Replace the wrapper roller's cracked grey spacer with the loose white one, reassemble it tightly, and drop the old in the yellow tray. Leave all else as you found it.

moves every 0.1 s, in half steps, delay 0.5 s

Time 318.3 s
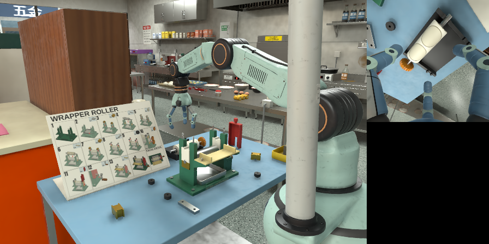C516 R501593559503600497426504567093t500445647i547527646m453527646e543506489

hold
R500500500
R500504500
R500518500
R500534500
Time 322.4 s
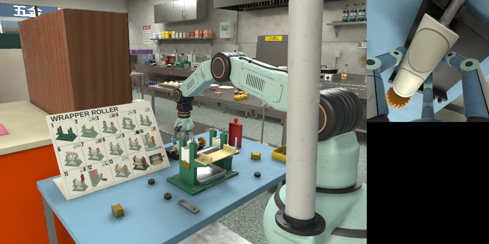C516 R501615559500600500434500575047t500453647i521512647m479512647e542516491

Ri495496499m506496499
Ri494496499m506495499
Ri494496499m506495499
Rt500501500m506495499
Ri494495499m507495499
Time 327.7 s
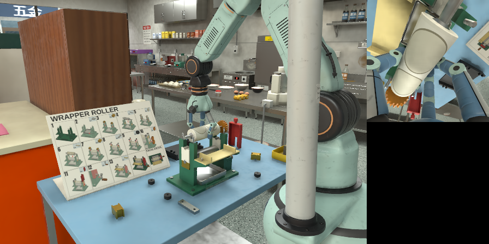C516 R518579498504600503434500575026t500453646i506506646m495506647e557457449

R500512500
R502504500
Ri478485483
hold
hold
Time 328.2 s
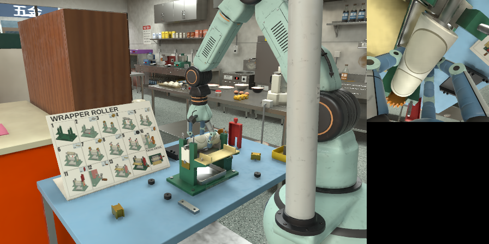C516 R518587498504600503434500575026t500453646i506506646m495506647e554460453

R500500500t500518497i483488487m517487486
Rt500508499i506501498m494500498
Rt500496501i532517502m467516502
Rt500492501i541522501m458521501
Rt500490500i538520500m458521499
Ri520511498m479512498
Rt500498500i507504499
Rm500501500
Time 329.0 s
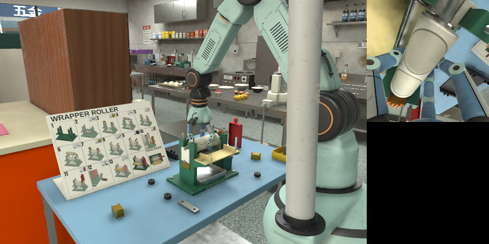C516 R518588498504600503434500575035t500454646i512509646m489509646e554461453

Rt500501500m501500500
hold
hold
R500474500
R500444500t500505500i495497500m505497500
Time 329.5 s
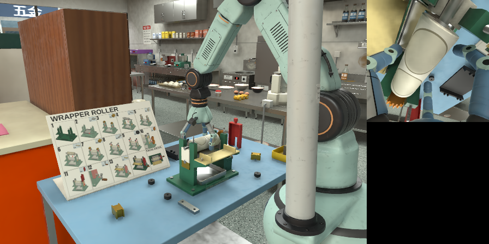C516 R518588498504600503434500575095t500445647i548528647m452528647e554460453

R499414498500492500500t500511500i490494500m510494500
R497400495500482500500t500511500i490494500m510494500
R488406489498480500500t500511500i490494500m510494500
R478420480499478498500t500504499i494496499m506496499
R465444467499478498500t500503500i496498500m503498500
R453462456498476500500t500506499i493496498m507496498
R441484445498474500500t500513498i484491496m515491496
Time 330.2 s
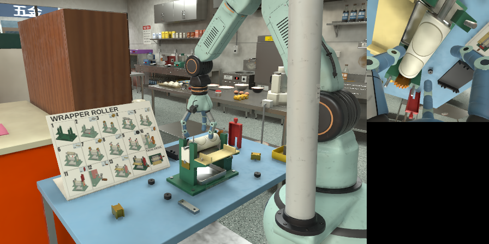C516 R518571498503600504429499571077t500454647i540523647m460524647e561454445

R432504434496468499500t500503500i496497500m504497500
R426522424496462499500t500496501i505503502m496503502
R418534421496458501500i509505502
R415542416496456501500
R413546415498454501500
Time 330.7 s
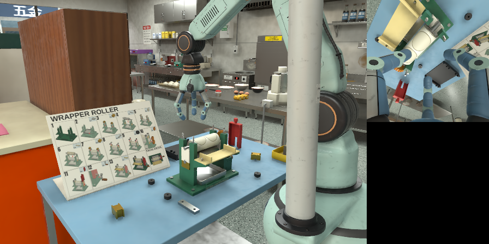C516 R505558486503600504414501551046t500467645i526515644m474515644e562451437

R413546415498452501500m499500500
R411546415495452503500
R415546416495454503500
R415550416497456503500
R424554424498460501500
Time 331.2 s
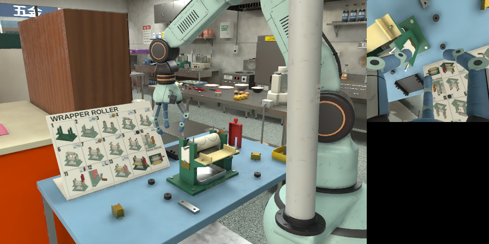C516 R486566466503600503401503517061t500461646i533519646m467520647e549455435

R429564429498460501500
R440572442497464503500
R450580453497468503500
R463586466497474503500
R475590475500478502500
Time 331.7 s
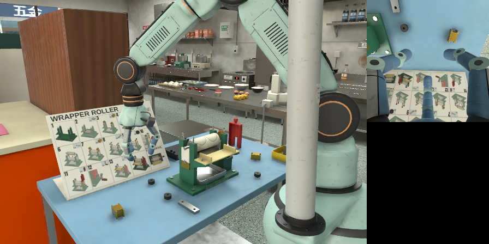C516 R463579444502600501403503475062t500461646i534519646m467519647e531466430

R487578487500482502500
R495556497500488502500
R500530500500494502500
hold
hold
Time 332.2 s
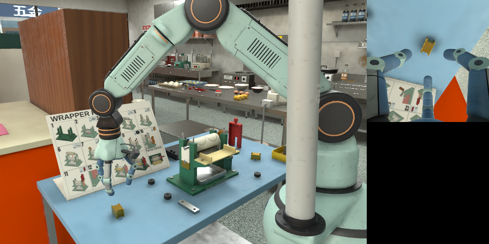C516 R451601432501600500414501449062t500461646i534519646m467519647e515481427

hold
R498516501500500502500
R495530503
R498532501
R498526500
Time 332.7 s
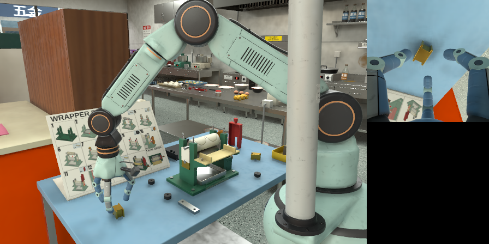C516 R450609431501600500417501444062t500461646i534519646m467519647e512486427

R500514500
hold
hold
Rt500505500i496498500m505497500
hold
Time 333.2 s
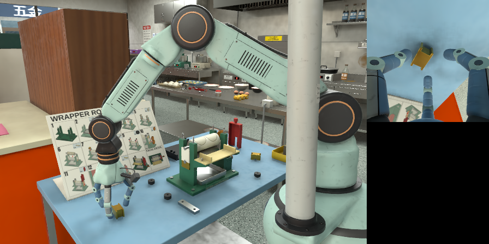C516 R449615431500600500417500444062t500461646i534519646m467519647e509489427

Rt500505500i496498500
Rt500505500i496498500m505497500
Rt500505500i496498500m505497500
Rt500500501i496498500m505497500
Rt500498500i496498500m505497500
Rt500498500i496498500m505497500
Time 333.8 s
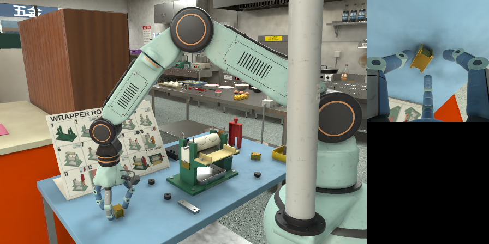C516 R449615431500600500417500444054t500465646i531518646m470517647e509490427

Ri496498501m505497500
Ri496498500m505497500
Ri496497500m505497500
Ri495497500m505497500
Ri496497500m505497500
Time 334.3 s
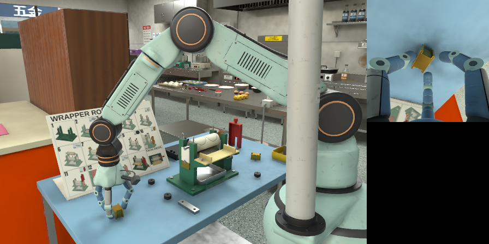C516 R450615431500600500417500444043t500467647i525515646m477513647e509490427

Ri495497500m505497500
Ri495497500m505497500
Ri495497500m505497500
Ri495497500m501499499
Ri495497500m499500499
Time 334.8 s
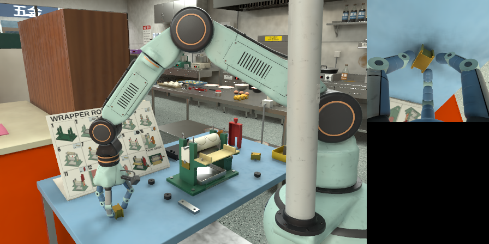C516 R449615431500600500417500444033t500467647i519511647m484509647e509490427

Ri495497500
Ri495497500
Ri494496499
Ri494496499
Rt500505499i495496497m504498498
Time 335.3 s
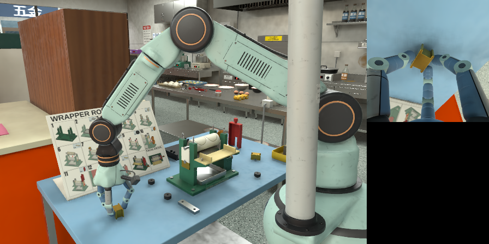C516 R449615431500600500417500444025t500467647i513507647m489507647e509490427

Rt500511497i489492492m512493494
Rt500517494i483489486m518490488
Rt500518494i483488486m517490489
Rt500518494i483488487
R500500500
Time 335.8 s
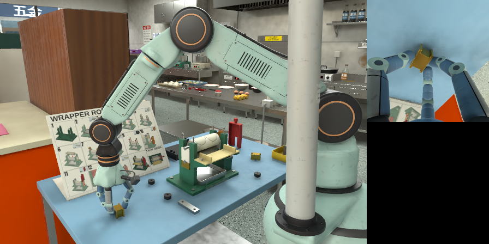C516 R449615431500600500417500444021t500466647i506505647m488507646e509490427

hold
hold
R500476500500508500500
R503448505500518500500
R519424517500540502500
